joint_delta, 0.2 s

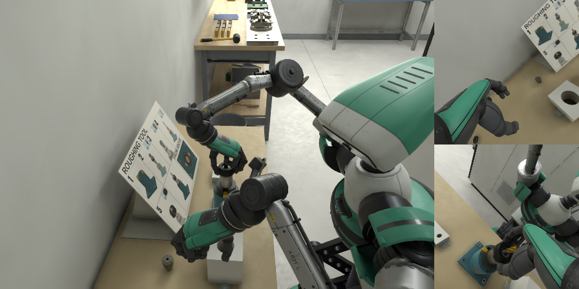R joints 145 14 -128 75 -25 114 32, 452 -98 1051, 1 0 -100, -97 -24 -1, 43, tips 13 16 124, 23 74 125, 6 73 125, -10 41 57, -22 41 52. L joints 110 69 -58 117 86 -96 39, 471 257 1115, 0 0 -100, -99 11 0, 61, tips 15 -9 124, 24 -84 125, 7 -85 125, -10 -40 66, -21 -39 59. Torso joints 179. Base. Camera 403 663 1652, 8 -83 -56, -100 -9 -2

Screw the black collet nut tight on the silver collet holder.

R504567488523578415715485t505520497i499493499m501495499r500500499l500501499 L503497501500500497502499t500500500i500500500r500500500l501500500
